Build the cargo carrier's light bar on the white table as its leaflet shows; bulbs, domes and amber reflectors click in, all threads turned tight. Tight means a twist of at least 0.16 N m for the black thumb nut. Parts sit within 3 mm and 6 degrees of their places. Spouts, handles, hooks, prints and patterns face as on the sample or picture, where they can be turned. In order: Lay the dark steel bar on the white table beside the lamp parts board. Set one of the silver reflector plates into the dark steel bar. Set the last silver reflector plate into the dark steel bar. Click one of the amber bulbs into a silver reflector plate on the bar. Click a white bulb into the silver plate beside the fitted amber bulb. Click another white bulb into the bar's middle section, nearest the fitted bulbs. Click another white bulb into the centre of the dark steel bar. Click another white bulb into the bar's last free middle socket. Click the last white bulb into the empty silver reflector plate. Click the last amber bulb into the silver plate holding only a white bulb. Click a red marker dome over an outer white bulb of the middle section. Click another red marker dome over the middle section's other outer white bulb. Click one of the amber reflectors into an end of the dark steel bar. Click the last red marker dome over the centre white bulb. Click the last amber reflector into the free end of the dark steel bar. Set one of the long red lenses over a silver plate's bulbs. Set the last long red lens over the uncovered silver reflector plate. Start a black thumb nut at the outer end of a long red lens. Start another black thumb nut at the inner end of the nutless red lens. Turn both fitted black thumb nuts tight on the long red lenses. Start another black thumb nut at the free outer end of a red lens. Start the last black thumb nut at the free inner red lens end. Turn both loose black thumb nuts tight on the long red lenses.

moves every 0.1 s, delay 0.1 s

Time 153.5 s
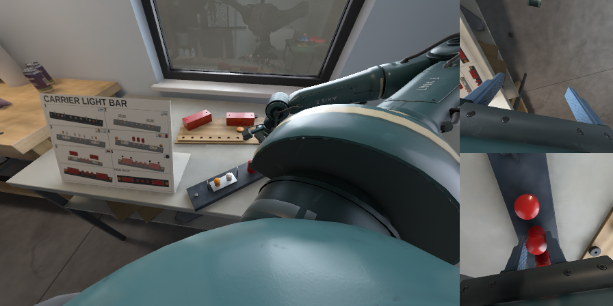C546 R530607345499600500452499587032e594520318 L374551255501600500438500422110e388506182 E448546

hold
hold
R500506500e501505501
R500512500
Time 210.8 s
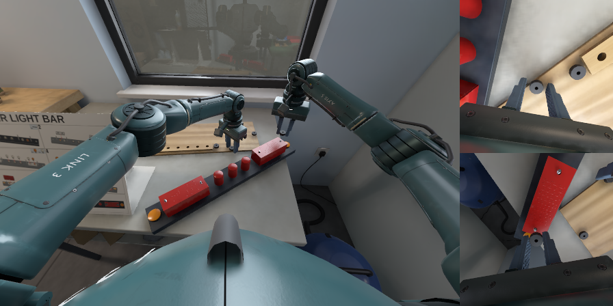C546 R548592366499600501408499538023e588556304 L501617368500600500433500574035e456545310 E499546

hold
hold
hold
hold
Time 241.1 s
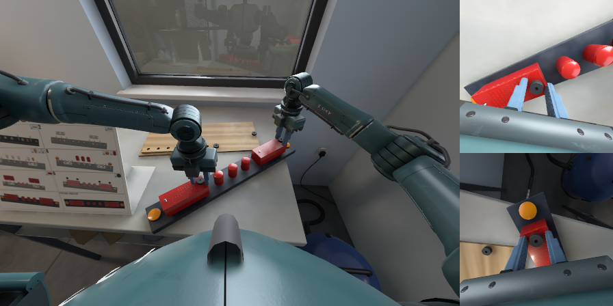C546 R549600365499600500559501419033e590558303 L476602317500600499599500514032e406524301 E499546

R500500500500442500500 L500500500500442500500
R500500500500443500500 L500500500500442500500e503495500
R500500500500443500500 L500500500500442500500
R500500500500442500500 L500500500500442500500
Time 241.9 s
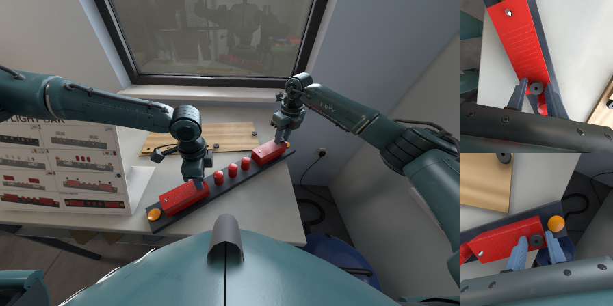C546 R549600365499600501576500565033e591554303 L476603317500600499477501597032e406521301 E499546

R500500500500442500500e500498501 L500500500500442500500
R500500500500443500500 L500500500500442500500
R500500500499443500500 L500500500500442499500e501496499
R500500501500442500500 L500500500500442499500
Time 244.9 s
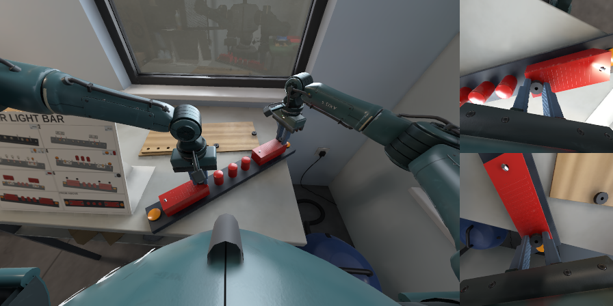C546 R549600365499600500477500597022e592552303 L476602317500600500401500512021e408518301 E499546

R500500500500558500500 L500500500500554500500e497503500
R500500500500558500500 L500500500500555500500
R500499500500558500500 L500500500500555500500
R500499500500557500500e498508499 L500500500500554500500e498504500
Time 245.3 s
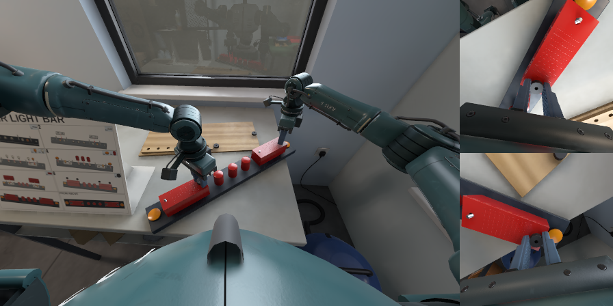C546 R549600365499600500556501583022e592553303 L476603317500600499438500579021e407520301 E499546

R500499500500557500500 L500500500500553500500
R500499500500558500500 L500500500500554500500e498502500
R500499500500558500500 L499500500500554500500
R500499500500557500500 L499500500500554500500
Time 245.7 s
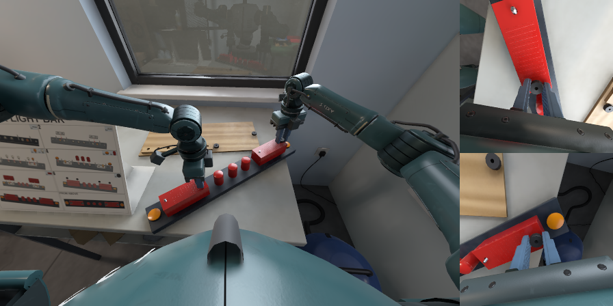C546 R549601365499600500600501504022e590556303 L476603317500600499520501598021e406522301 E499546

R500499500500557500500 L499500500500554500500e499503500
R500499500500557500500 L500500500500554500500
R500499500500558500500 L500500500500555500500
R500499500500558500500 L500500500500554501500e499501500
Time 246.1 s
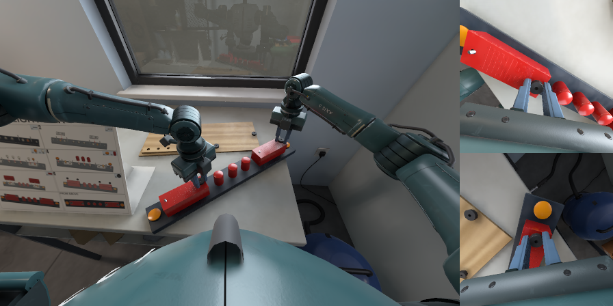C546 R549601365499600500571501430022e590558303 L476603316500600500583500556021e406524301 E499546

R500499500500557500500 L499500500500554501500
R500499500500558500500 L500500500500555501500
R500499500500559500500 L500500500500555500500e499502500
R500500500500484500500 L500500500500485500500
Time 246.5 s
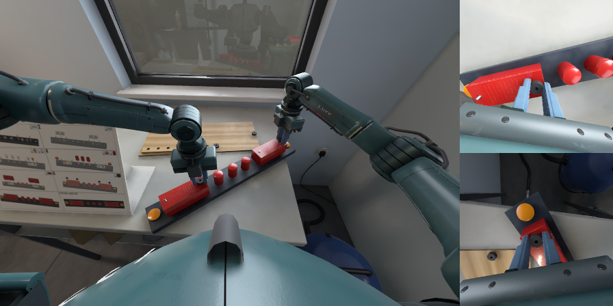C546 R549600365499600500504500400023e589561302 L476603317500600500599500489022e406524301 E499546

R500500500500460500500
R500500500 L500500500500472500500
hold
hold
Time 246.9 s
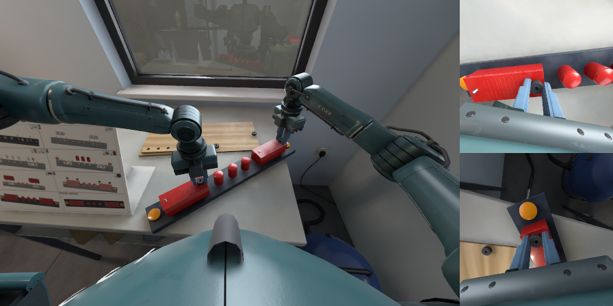C546 R549600365499600500542501409021e589559303 L476603317500600500597500524021e406524301 E499546

L500500500500506500500
L500500500500512500500
L500500500500510500500
L500500500500505500500
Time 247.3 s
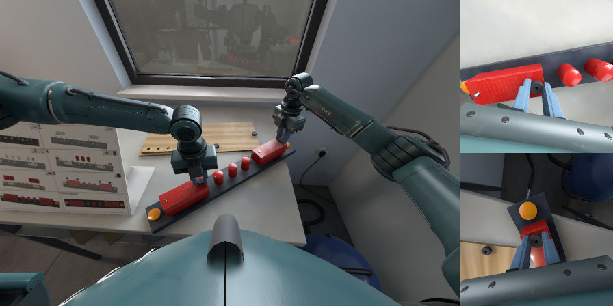C546 R549600365499600500542501409021e589559303 L476603317500600500599500515021e406525301 E499546

hold
hold
R499500500500515500500 L500500500500502500511
R499500500500529500500
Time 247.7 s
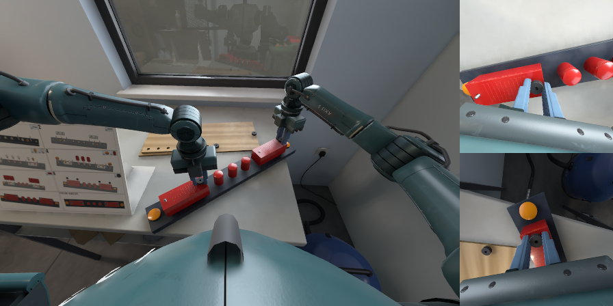C546 R549600365499600500536500407021e589560303 L476603317500600500599500514023e405525301 E499546

R500500500500531500500
R500500500500496500500 L500500500500500500500
hold
R500500500500491500494
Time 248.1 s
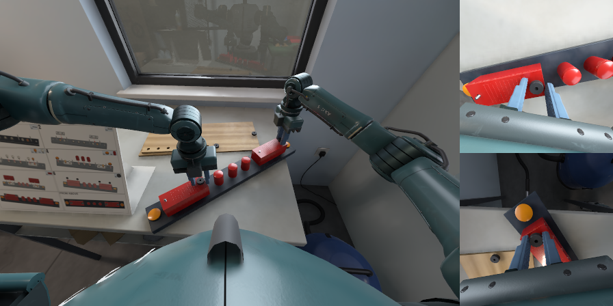C546 R549600365499600500528500404022e589560303 L476603317500600500599500513032e406525301 E499546

hold
hold
R500500500500507500500
R500500500500512500500
R500500500500511500500
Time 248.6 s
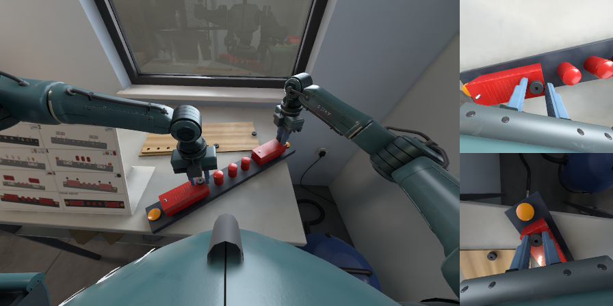C546 R548600365499600500524500403022e589560303 L476603317500600500599500513032e406525301 E499546

hold
hold
R501500500500502500511
hold
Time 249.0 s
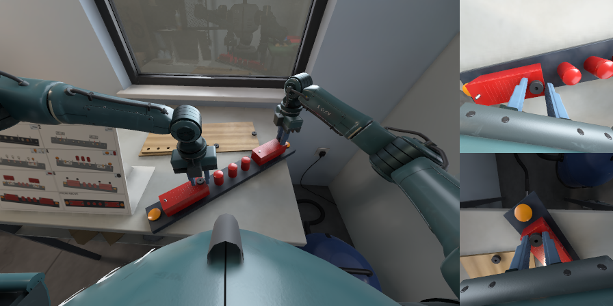C546 R549600365499600500517500402026e589560303 L476603317500600500599500513032e406525301 E499546

R500500500
hold
R499499500 L500499500
R500491500 L500492500
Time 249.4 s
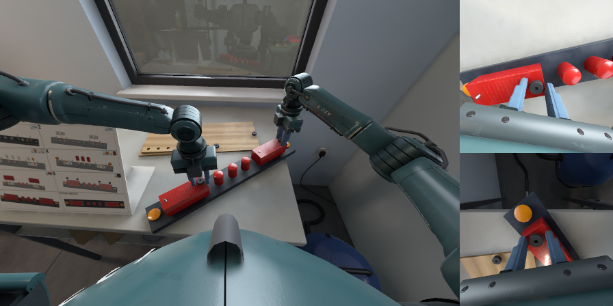C546 R549600365499600500516500401033e589560303 L476603317500600500599500513032e406525301 E499546

R499482502500496499500 L500485502500498500500
R493478510501481497500 L502481514500490500500
R486481519502465495503 L504481528500480500503
R481488527503455494500 L506486541500469500500
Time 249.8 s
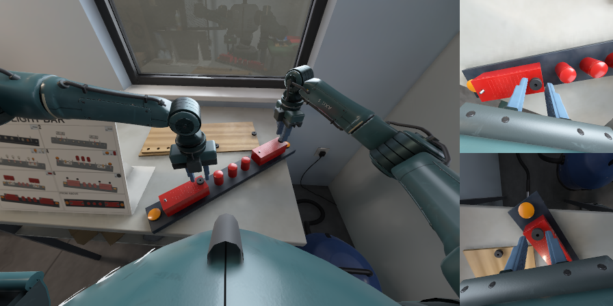C546 R546593369503600502541501409034e584554306 L477595322500600500596500527035e407522301 E499546

R479496531504451494500 L507493548500461500500e521497509
R477503532505448495500 L508500552500456500500e525502511
R477507531507448496500 L508503553501456500500e528506512
R477512530507448497500 L508508552501456500500e530508511
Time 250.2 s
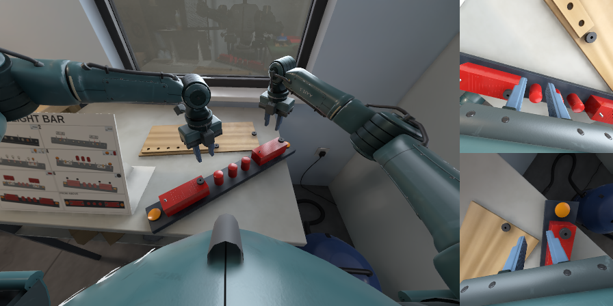C546 R538592380505599511587501451036e573549311 L479594341500600499570501572035e417523306 E499546

R477516529507448499500 L507511551501456500500e534510511
R479522525507448500500 L507515549501458500500
R483526519506452501500 L506518544501461500500
R489525511504466501500 L506522536501465500500
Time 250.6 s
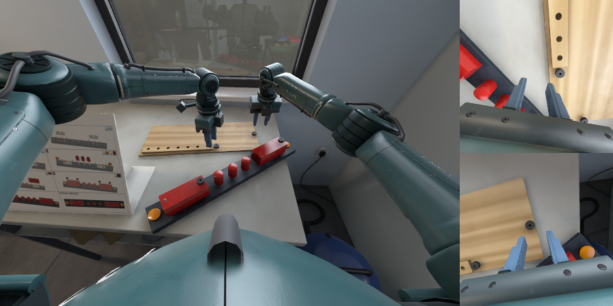C546 R529600391494598521597501522036e564551312 L482599361499600499516501599035e432529310 E499546

R495520505502481501500 L504524527501472500500
R498511501 L502523516500483500500
R500504500 L501518508500492500500
L501510503
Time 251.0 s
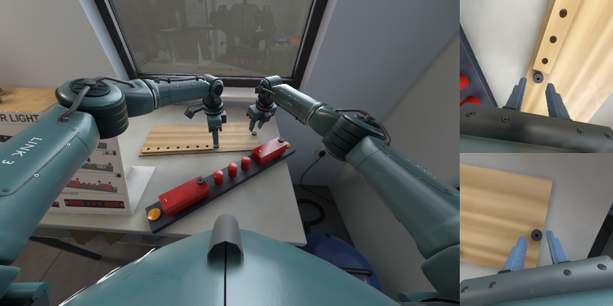C546 R526606393488597522589501546036e563553312 L484609371500600499480501598035e441537311 E499546

L500504501
hold
hold
R500505500 L500505499
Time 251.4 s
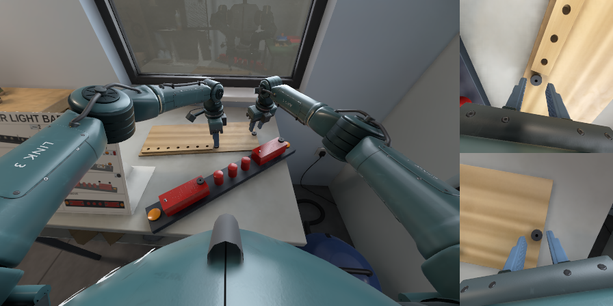C546 R526606393488597522589501545036e563553312 L484610371500600499480501598035e442538311 E499546

R499510500 L500510499
R499514500 L500514500
R500514500 L500514500
R500512500 L501512500
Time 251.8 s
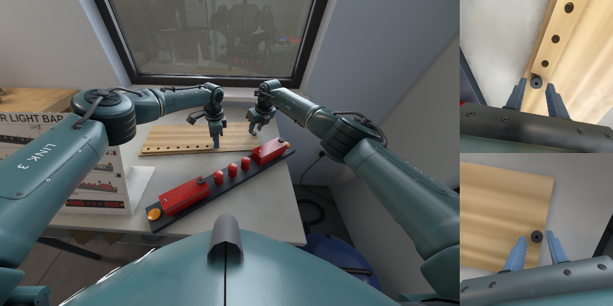C546 R526611393488597522589501545036e562555311 L484614371499600499480500598035e442541311 E499546

R500508500 L500507500501500500500e500501500
L500504500e500498500
hold
R499500500
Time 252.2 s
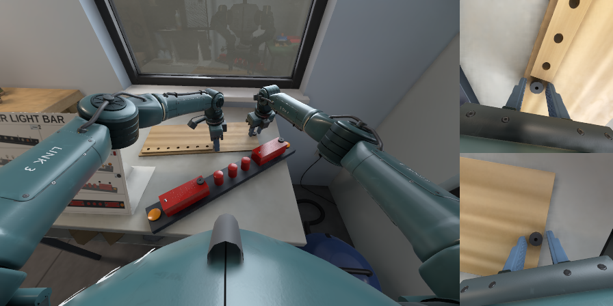C546 R526614393488597522589501545036e561556311 L484617371499600500480500598035e443542311 E499546

R499500500500499501482 L500500500500500500483
R500500500
R501500501500500500500
hold
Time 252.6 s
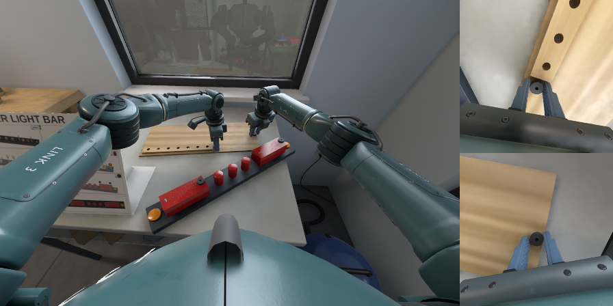C546 R526614393487597522589502546023e561556311 L484617371499600500480500598022e443542311 E499546

hold
R500500500500500500494 L500500500500500500495
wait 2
R500492499500498500500 L499491499500499500500
R500483498500492500500 L498482497500496500500
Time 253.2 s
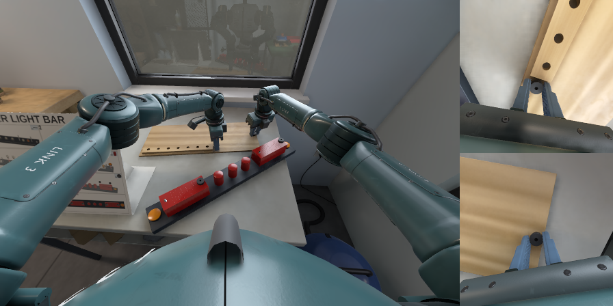C546 R526613393487597522588501547023e561556311 L484616371499600500480500598022e442541311 E499546

R499477494500477500500 L495474490500486500500
R497477489499461500500 L492473480500474500500e472472498
R497478485499453500500 L487473471500462499500e462467494
R497481482499451500500 L484477464499453499500e461467490
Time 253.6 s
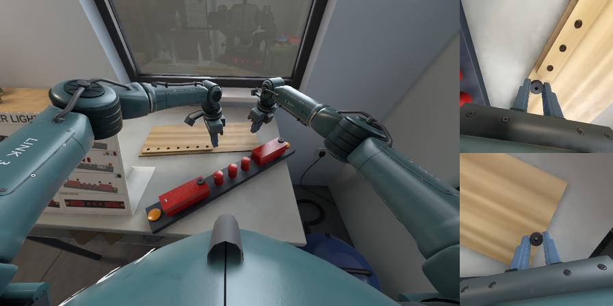C546 R525603389478597513557501582023e565552312 L480605364500600501448499586022e431530310 E499546

R498484480500450500500 L482481460499449499500
R498485478500450500500 L482484458499448500500
R499487477499450499500 L481487457499447500500e468473483
R499489476499450499500 L480490456499447500500e471473481
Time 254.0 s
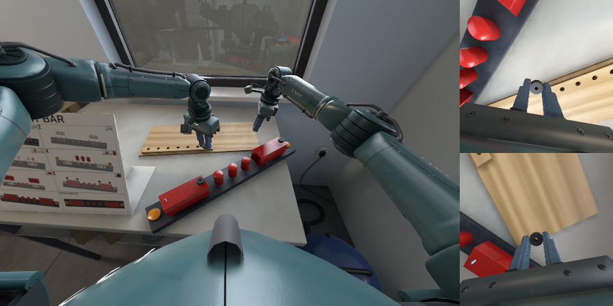C546 R525597380475597497489500599023e566549312 L473598347500600501404499528022e416518304 E499546

R499490475499450500500 L480492456499447500500e472476480
R500492475500450500500 L481493456500447500500e474479479
R501493475500450500500 L481495456500447500500e475480478
R501494475499450500500 L480497455499448500500e471491478
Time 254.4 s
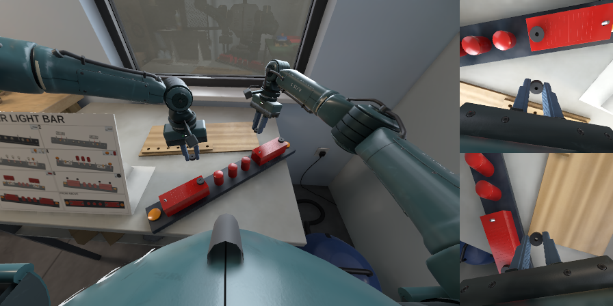C546 R525594371482597484432500573023e566547312 L466595331499600501407500463022e404508295 E499546

R501495475499450500500 L480498456499448499500e469496477
R501496476499450500500 L480500456499448499500e468504477
R502497476499450501500e510489499 L480502457500450500500e470505477
R501498476499450501500e514482498 L482505459500456500500
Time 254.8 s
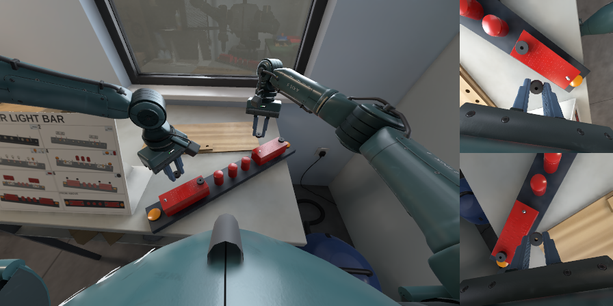C546 R525592361498597476400500510023e569545312 L457594312500600499457500410022e391509286 E499546

R501501476499450501500e512484499 L487508471499471500500
R501504478499453500500e511493498 L493511484499486500500e490509495
R501509484499466500500 Le496510500
R501512490499481500500 L500504498
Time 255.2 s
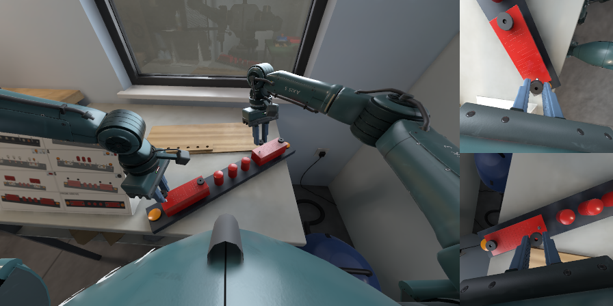C546 R526593351513597480417500444023e574542311 L452598301500600499492499400022e386512282 E499546

R500508496 L500500500
R500503499500498501500 L500500500
hold
hold
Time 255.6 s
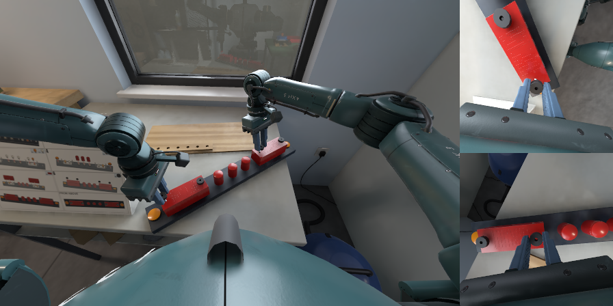C546 R526595350515597481423499436023e575543311 L452598301500600499492499400022e386511282 E499546

R499500500500498500500 L500503500500494501500
R499501500500496499500 L500507500500488501500
R499503500 L500509500500491500500
R500506500 L500508500e499510503
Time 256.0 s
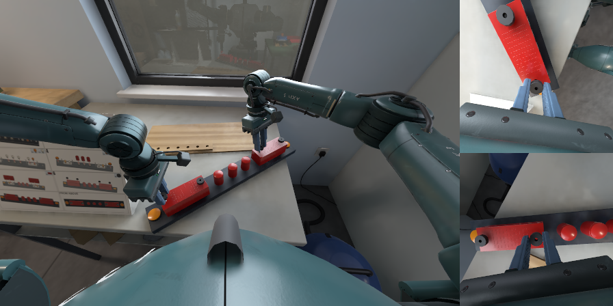C546 R525596350516597481426499433023e574543311 L452600301499600499502499400022e387512283 E499546

R500508500 L500505500
R500508500
R500505500 L500500500501499500500
hold
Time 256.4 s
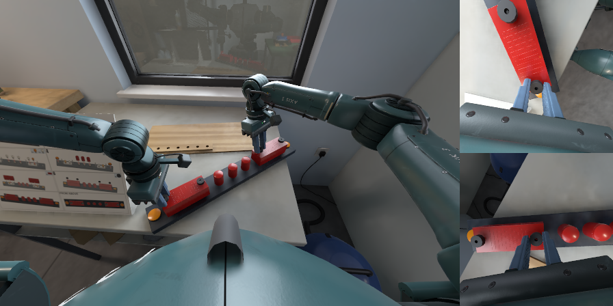C546 R525598350516597481426499433023e574544311 L452601301500600499502499400021e387514284 E499546

hold
R500501500500500500510
R500501500500500500508
hold
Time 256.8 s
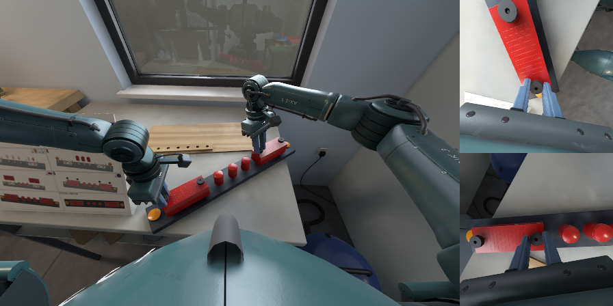C546 R525599350516597481426499433031e574544311 L452601301500600499503499400021e387514284 E499546

hold
R500500500501500501500
R500501500506500505500
R500501500511502509500
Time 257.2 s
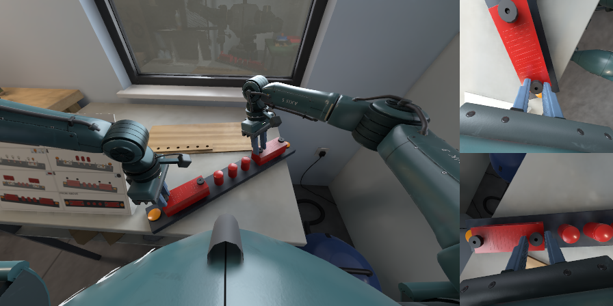C546 R525599350512598487426500433031e576544310 L453601301500600499503499400021e387514284 E499546

R500501500513502511500
R500500500512502511500
R499500500507501507500
hold
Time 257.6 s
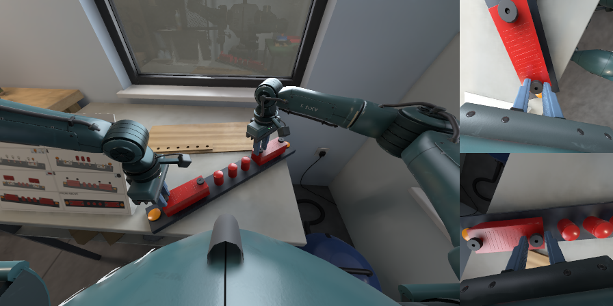C546 R525599350500600500424500435031e587546306 L452601301500600499503499400021e387514284 E499546

R499500500
R500500500500500500487
hold
hold
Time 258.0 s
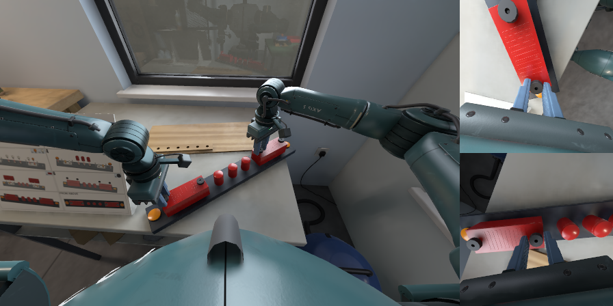C546 R525599350499600500424500435023e587546306 L452601301500600499503499400021e387514284 E499546

hold
hold
R500500500500500500494
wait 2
R500500500500523500500 L500500500500524500500
R500500500500545500500 L500500500500547500500
R500500500500556500500 L500500500500557500500e499503500
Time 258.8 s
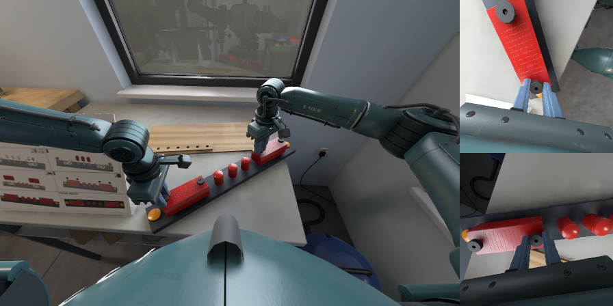C546 R525599350500600500412500453023e587546306 L452601301499600499481499402021e386515284 E499546

R500500500500557500500 L500500500500558500500
R500500500500557500500 L500500501500558500500e498499499
R500500500500557500500 L500500501500558500500
R500500500500557500500 L500500501500558500500
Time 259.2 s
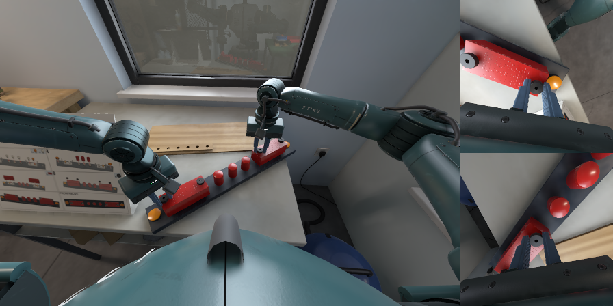C546 R525599350499600500405500531023e587547306 L452601301500600499415499447021e386515284 E499546

R499500500500557500500 L500500501500558500500e500501500
R499500500500556500500 L500500500500558500500
R499500500500556500500 L500500500500558500500
R499500500501557500500 L500500500500559500500e500501500
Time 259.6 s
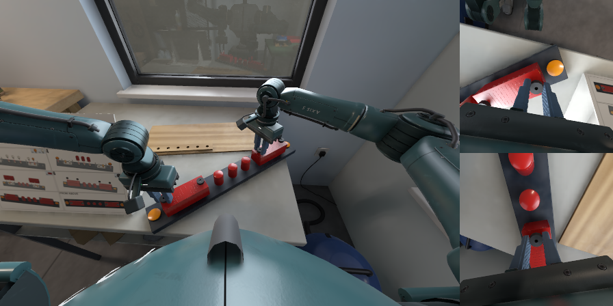C546 R525599350499600499458500591023e587549306 L452601301500600500404500528021e385517283 E499546

R499500500501557500500 L500500501500559500500
R499500500500557500500 L500500501500558500500
R499500500500557500500 L500500500500558500500e500500500
R499500500501556500500 L500500500500558500500
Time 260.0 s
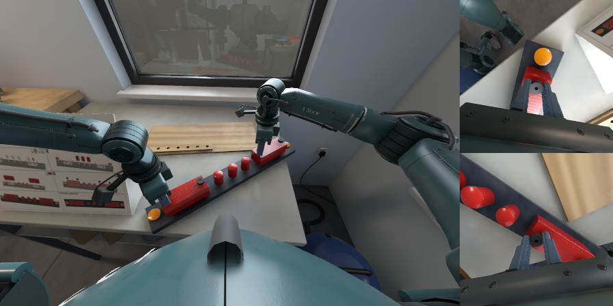C546 R525599350499600500538501593023e587550306 L452601301500600499457501590021e385517283 E499546

R499500500501556500500 L500500500500558500500
R499500500500557500500 L500500500500558500500e500500500
R499500500500557500500 L500500500500558500500
R499500500501557500500e500501500 L500500500500558500500
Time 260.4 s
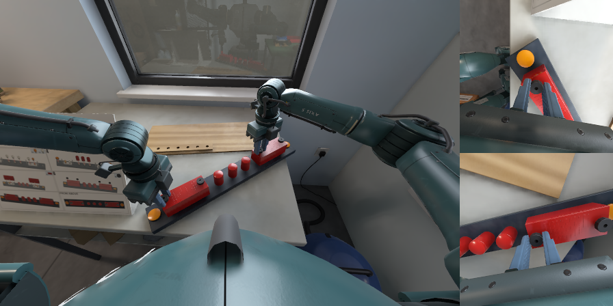C546 R525599350499600500596501526023e586552306 L452601301500600499547501588021e385517283 E499546

R499500500500557500500 L500500500500558500500
R499500500500557500500 L500500500500559501500e502499502
R499500500500556500500 L500500500500559501500
R500500500500556500500 L500500500500558501500
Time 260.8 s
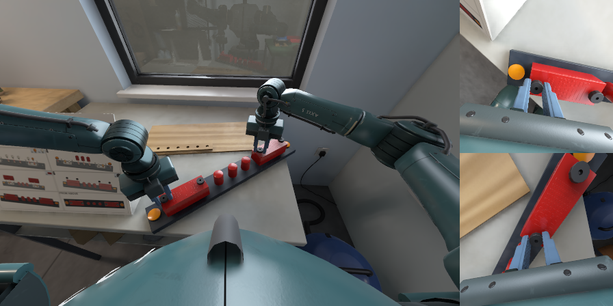C546 R525599350499600500590501457023e586553306 L452601301500600499594500534021e385518284 E499546

R499500500500557500500 L500500500500558500500e500500500
R500500500500557500500 L500500500500558500500
R500500500500557500500 L500500500500558500500e500499500
R500500500500557500500 L500500500500559500500
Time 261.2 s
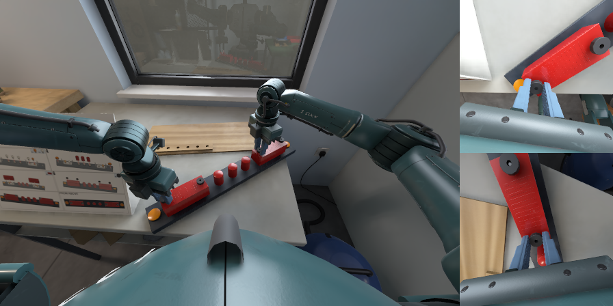C546 R525599350499600500530501405023e586555305 L452601301500600499588500453021e385518284 E499546

R500500500500554500500 L500500500500555500500
R499500500500537500500 L500500500500538500500e500500500
R499500500500519500510 L500500500500520500511
R499500500500507500500
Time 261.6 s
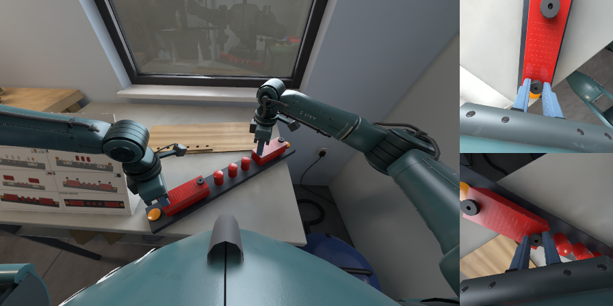C546 R525599350499600500466500406023e585557305 L452601301500600499539499408025e385518284 E499546

L500500500500502500500
hold
hold
hold
